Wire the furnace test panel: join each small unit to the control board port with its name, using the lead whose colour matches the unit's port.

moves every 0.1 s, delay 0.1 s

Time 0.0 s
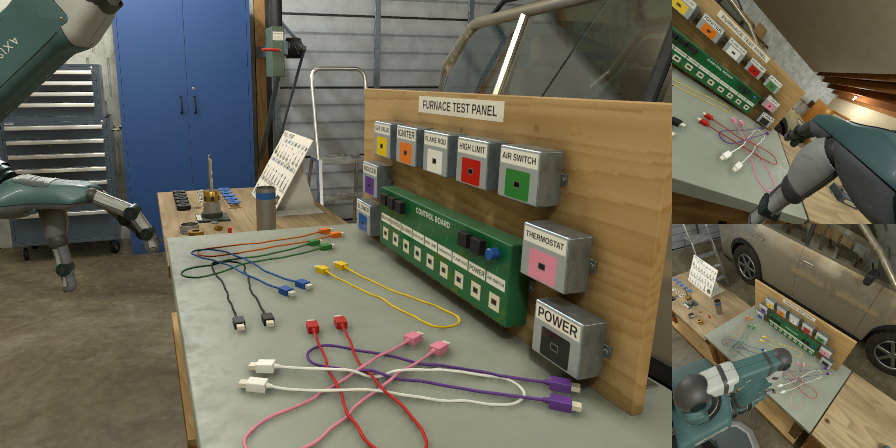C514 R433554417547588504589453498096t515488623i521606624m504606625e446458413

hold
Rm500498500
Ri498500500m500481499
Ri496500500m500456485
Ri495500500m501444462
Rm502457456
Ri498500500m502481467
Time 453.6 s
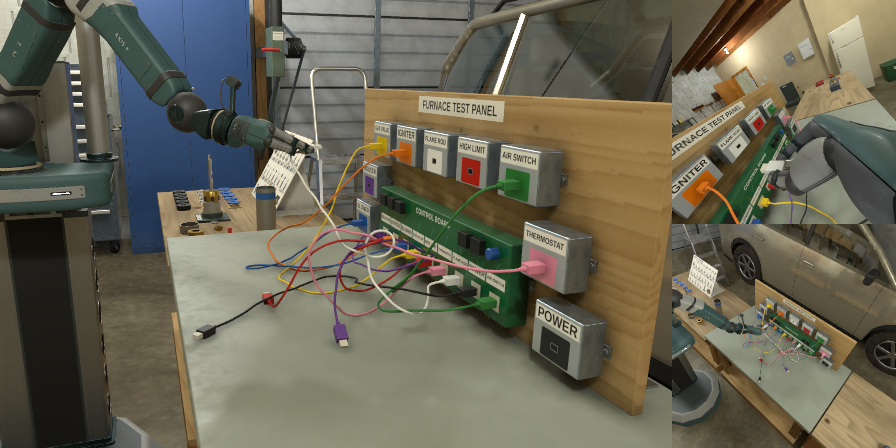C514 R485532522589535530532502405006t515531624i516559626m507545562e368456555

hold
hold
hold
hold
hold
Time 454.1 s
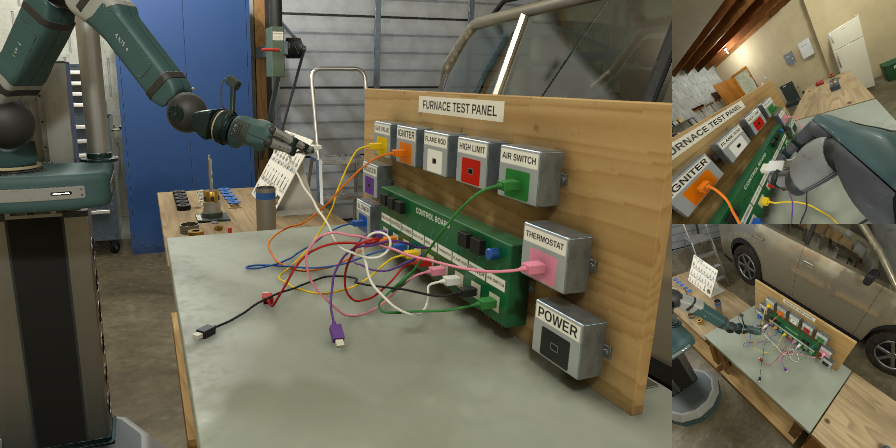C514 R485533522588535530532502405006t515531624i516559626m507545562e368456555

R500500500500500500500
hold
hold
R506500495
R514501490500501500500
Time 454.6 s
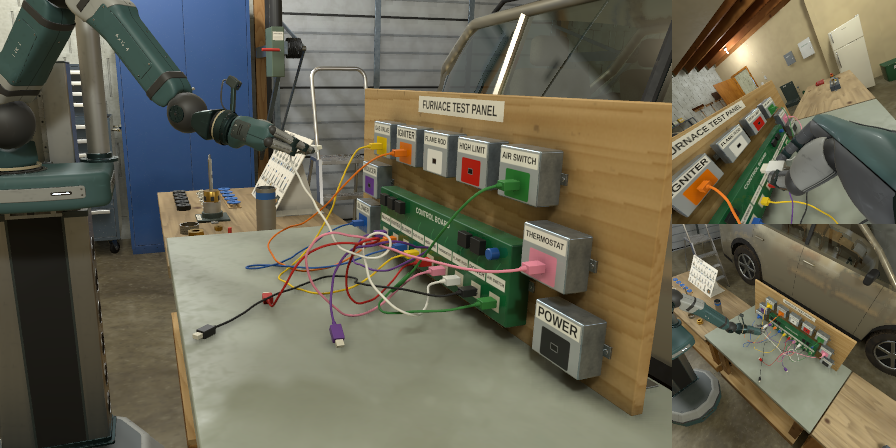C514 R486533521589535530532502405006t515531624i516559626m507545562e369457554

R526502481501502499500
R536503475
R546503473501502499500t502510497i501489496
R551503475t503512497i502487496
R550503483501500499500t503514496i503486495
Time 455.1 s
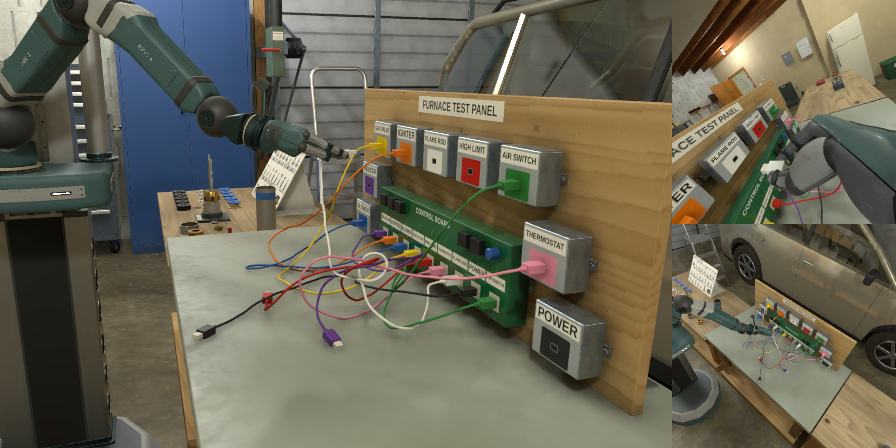C514 R507534510590534529530503405006t515531624i516559626m507545562e381470549

R546503492501499499500t502516495i503484494
R539504499500498499500t502518494i503482493
R533504502500498500500t502520493i503481492
R526505503
R521504502500499500500t502519494
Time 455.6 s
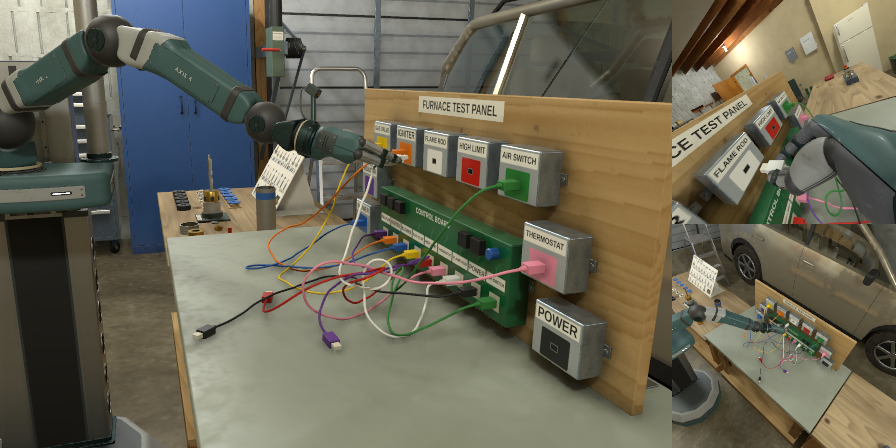C514 R527536510589534532533504406005t516532624i518559626m507545562e393487547

R513503501t502516495i500483493
R507501500t502510497i498488496
R503500500500500499500t503509498i499490497
R502501500t502509498i501491497
hold
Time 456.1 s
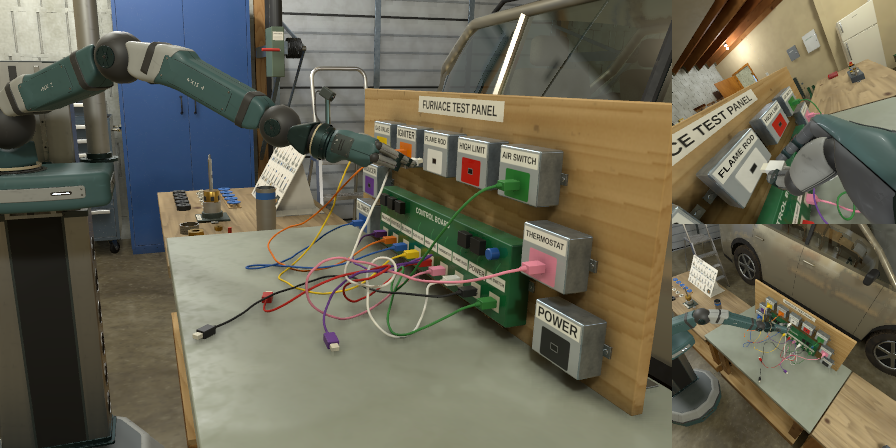C514 R531538510589533533533504406006t516531625i516559626m507545562e395492547

R501499500
hold
hold
hold
R503500500498499501500
R506500500497499502500
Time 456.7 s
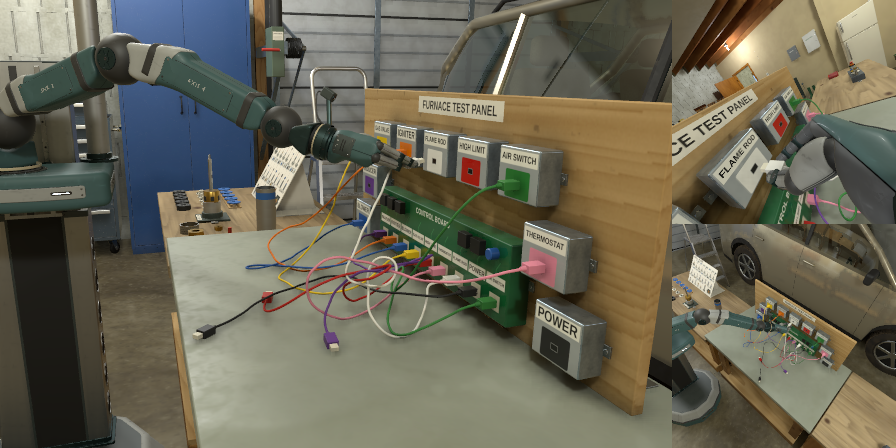C514 R532537510589533533533503406006t516531625i516559626m507545562e396493547

R509500501497498502500
R510500502497498502500
R508499502
R504500501
R503499501t500510497
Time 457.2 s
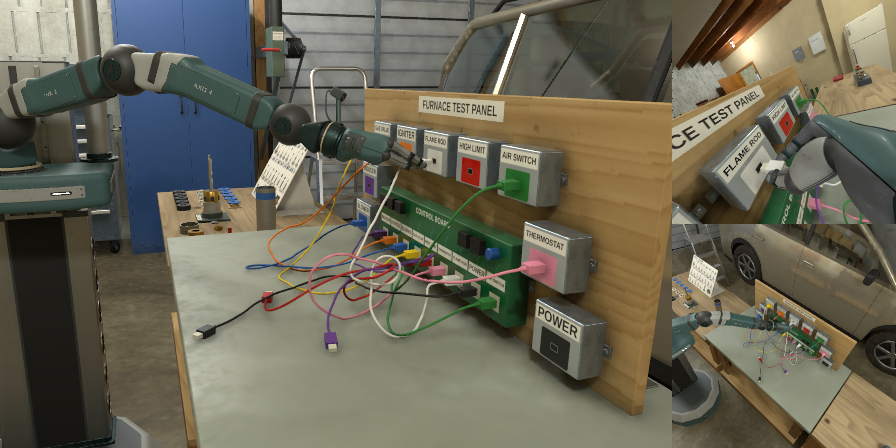C514 R536538511587537533536500407006t516531625i516559626m507545562e398499547

R503500501
R504500501
R503500501
hold
hold
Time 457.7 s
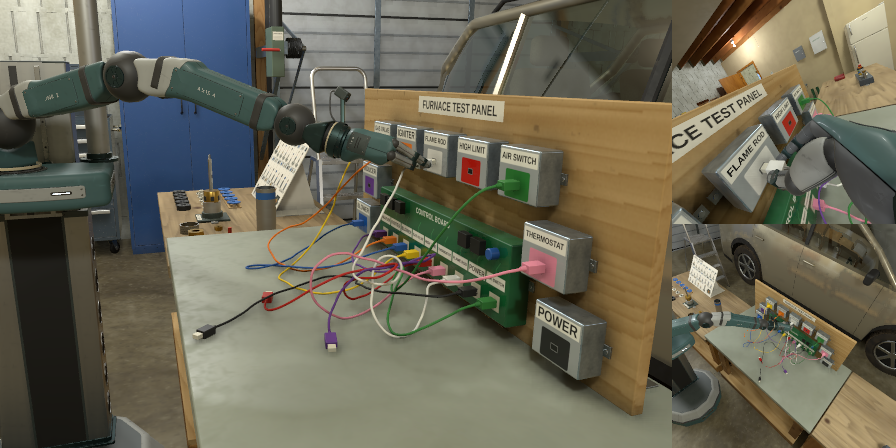C514 R537538511587537534536500407006t515531624i516559626m507545562e399501547

R501500500
hold
Ri502489497
Rt501512497i502487496
Rt501515496i503484495
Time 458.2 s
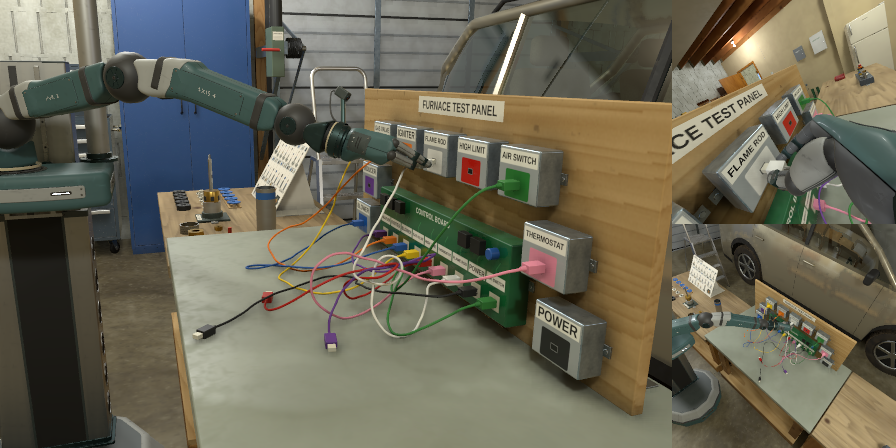C514 R538538511587537534536500407006t515531624i516559626m507545562e399501547

R501499501t501517495i503483494
R502499501500500500500t502519494i503481493
R503499501i503480492
R503498502t503519494
R503498502
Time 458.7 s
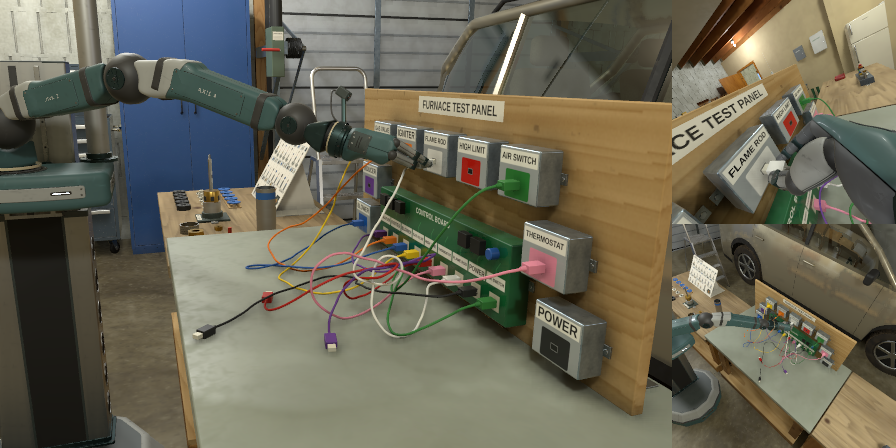C514 R538537511586537534536500407005t514532624i516559626m507545562e399502547

R503499503
R503500503
R503500504
R502500505500499500500
R502500505
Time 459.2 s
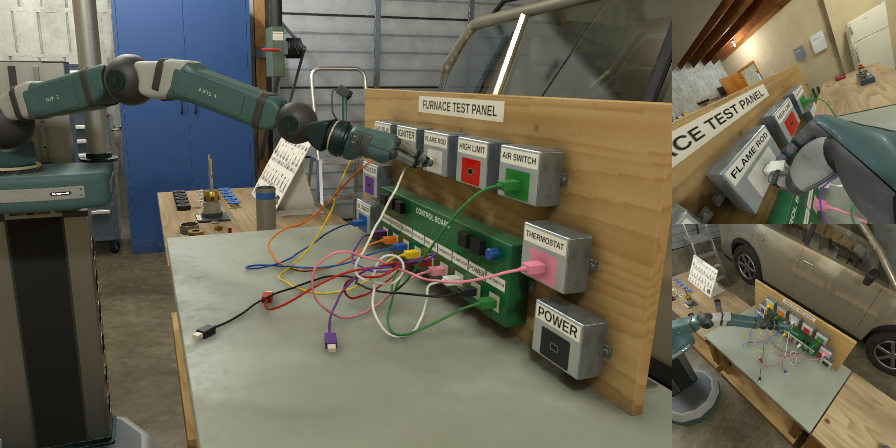C514 R538537512586537534536500407005t514532624i516559626m507545562e399503547

R502500506
R502500506
hold
hold
R502498508t504527488i506468484m500499501
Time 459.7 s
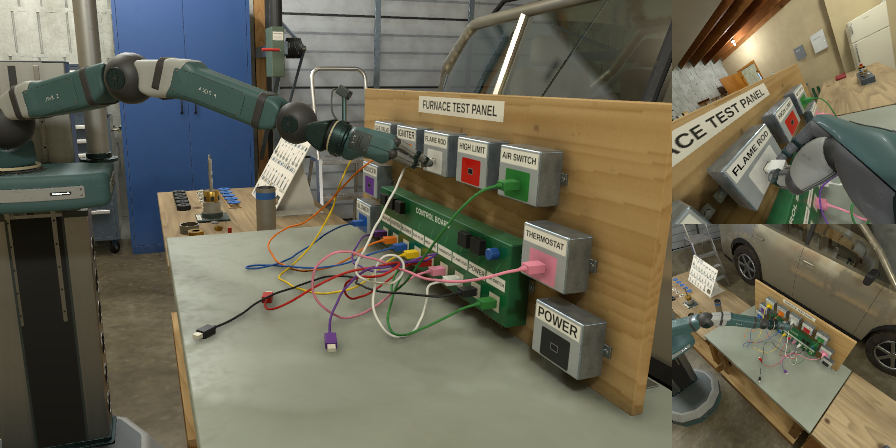C514 R538537512586537534537500407004t515533624i515560626m507545562e399502547

R501497511t507540479i510457473
R501498510499499499500t507541478i510456472
R502499509t506540478i510456471
R503498510500499500500i510456472m500501500
R504499511t505538479
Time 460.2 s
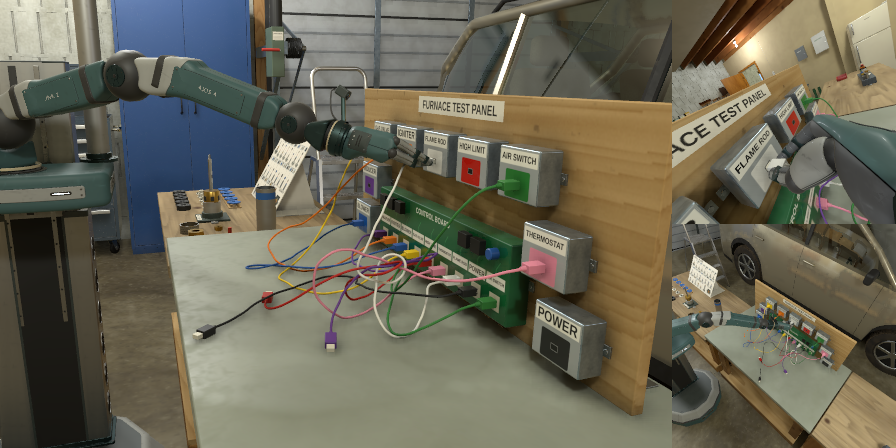C514 R538537513586537534537500407002t516536624i515562626m507544563e399500547

R505499512t505539477i510454472
R506500513500498500500
R507500513
R507500513
R508500514
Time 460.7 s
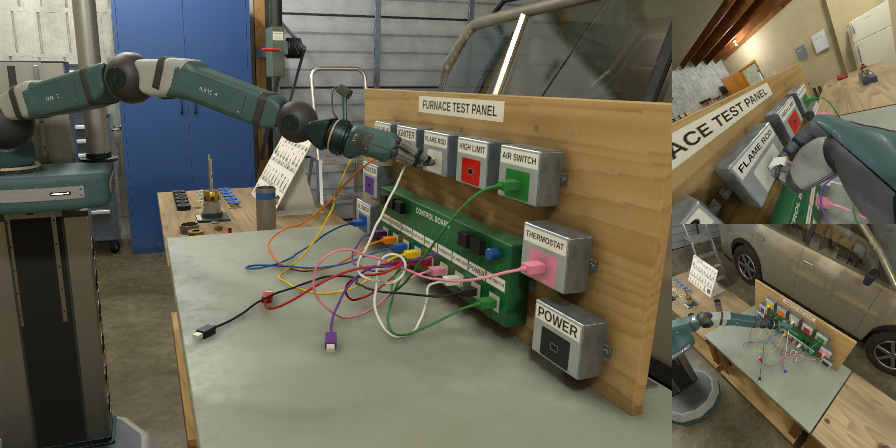C514 R539536514586537535538500407000t514540622i515566626m507545563e399502548

R508501514
R508502514
R509502515
R509502513
R510502511
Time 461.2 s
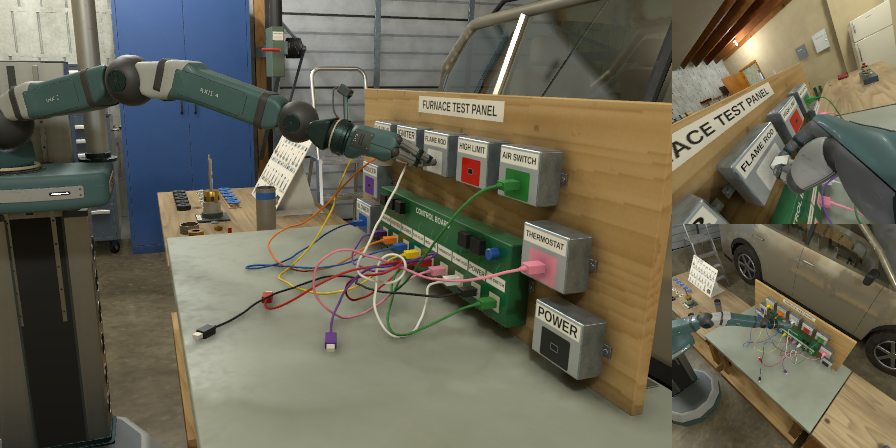C514 R539536515586537535538500407000t513542621i514568627m507545563e400503548

R510501511t508532481i511448471
R510500510
R510500513
R510500515499498499500
R510502515
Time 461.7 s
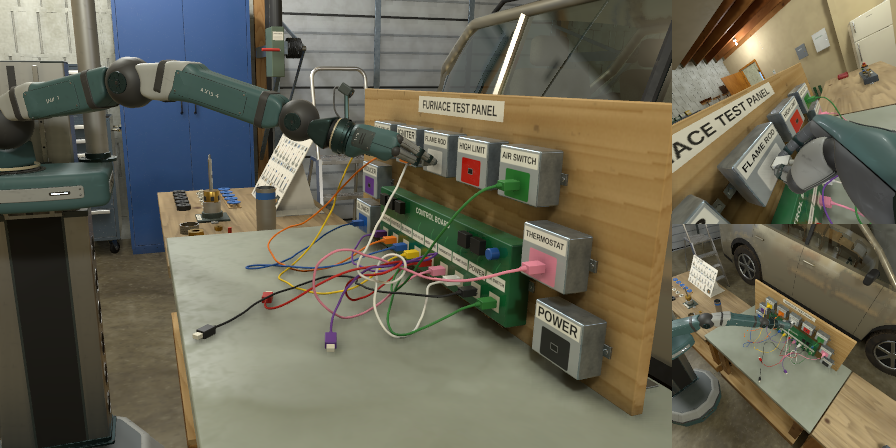C514 R539536515586537535538500407000t512543621i514568627m507545563e400504548

R510503514
R508503511500499500500
R505502508
R503501505
R501500503500500500500
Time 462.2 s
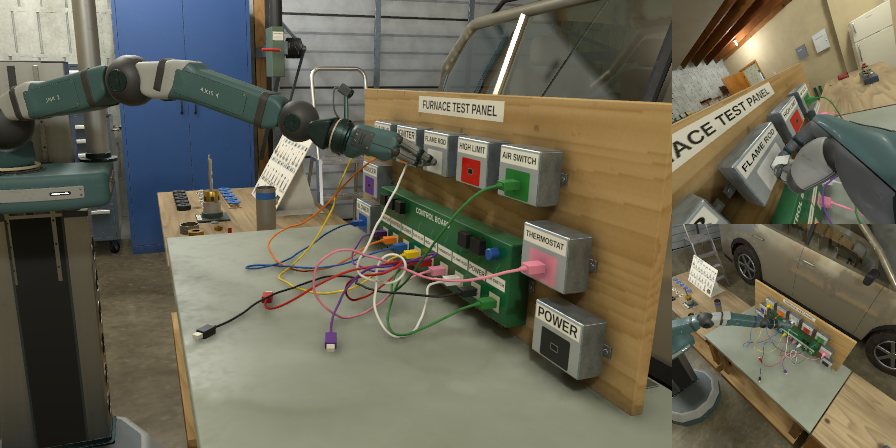C514 R539536515586537535538500407000t512542621i514568627m507545563e400503548

hold
R502500504
R501500503
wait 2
Rt507532482i510451473
Rt506522489i508458481m499500502
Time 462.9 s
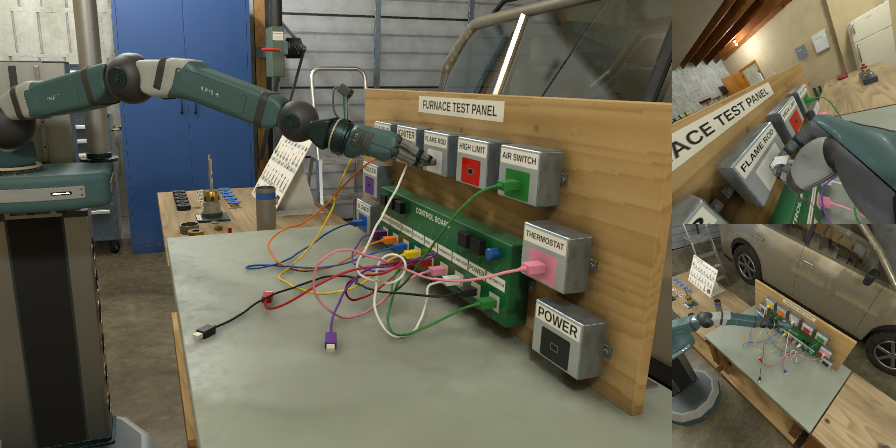C514 R539536514586537535538500407000t513542621i515567627m507545563e399502548

R500500502t503502499i503481494m499498506
R499500500499500499500t502486503i500499499m499499507
R497501500498500499500t502485503i500502499m500499505
R495501497498500499500t502487502i500504499m500500503
R495501496t500493501i500503499m500500503
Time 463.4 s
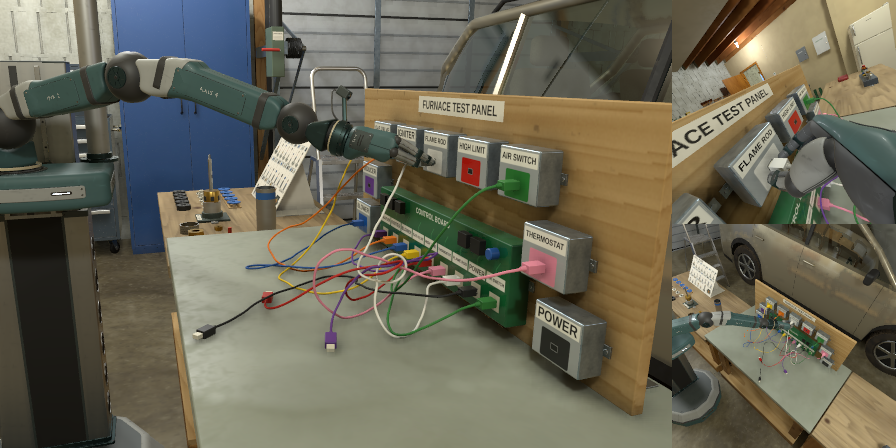C514 R538537514586537534537498407014t515526625i515567626m506544570e399500548

R496501496499500499500t500499500i500501500m500500503
R498501498
Rm500500502
R500499500500500500500i500499500m500500503
R500500500t500507500i500494500m500500502
Rt500506500
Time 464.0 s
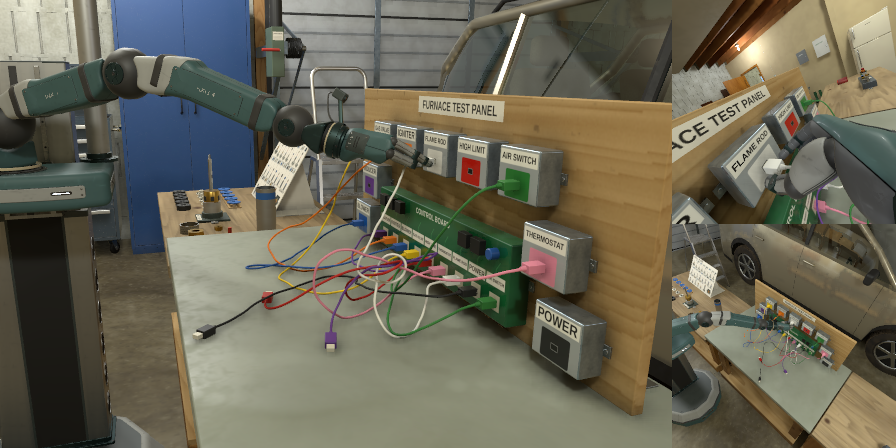C514 R537537513587537533537497407016t515525625i515569626m506543573e398500547

Rt500506500i500494500
Rt500506500i501494500
Ri501494500
Rt499502499i500497499
Rt500510497i501489497m500500499
